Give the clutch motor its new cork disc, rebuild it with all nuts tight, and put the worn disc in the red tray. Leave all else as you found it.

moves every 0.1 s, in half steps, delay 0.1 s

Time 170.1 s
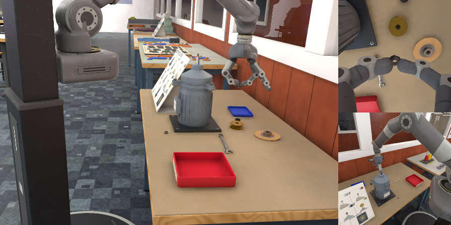C518 R579572579500600500600500492006t500485658i530612667m500514660r470612667e498451558

R516548413500514498500
R510554417500514498500
R503562424500514500500
R499570430500514500500
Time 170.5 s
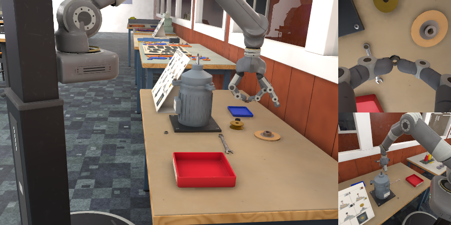C518 R583584557500600500598500479006t500485658i530612667m500514660r470612667e505455552

R498580442500512498500
R496586455500512498500
R496586474500512500500
R499580486500510500500
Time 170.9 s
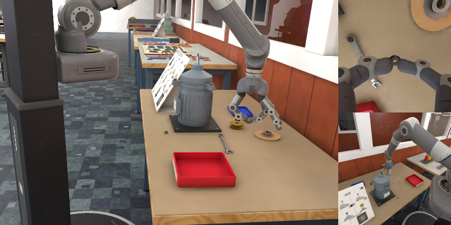C518 R583602544500600500595500470006t500485658i530612667m500514660r470612667e513463547

R499562492
R498542498
R500528500
R500520502t500501499r500501500
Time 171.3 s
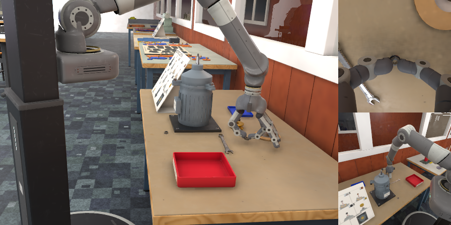C518 R583615542499600500594501465006t500485658i530612667m500514660r470612667e518473546

Rm500499500
R500502500t500499500m500501500r500499500
Rt500498500m500503500
Rt500496500m500504500
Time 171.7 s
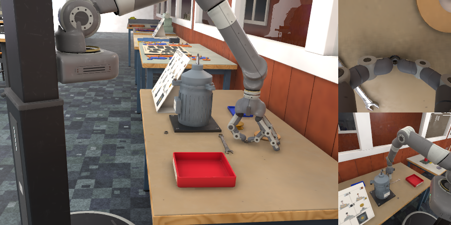C518 R583618542500600500594500466006t500485658i530613666m500514661r470613666e518474546

Rt500495500m500505500
Rt500492500i500506496m500507500r500506496
Rt500493500i500507495r500507495
Ri500511491m500503500r500509494
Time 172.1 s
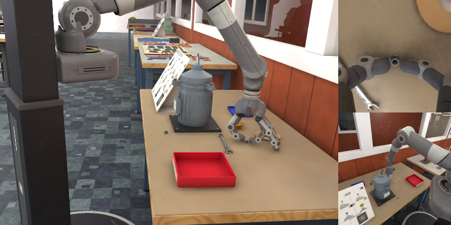C518 R583618542500600500594500466016t500480658i530614666m500519660r470613665e518474546

Ri500507494r500507495
Rr500506496
hold
Ri500501499
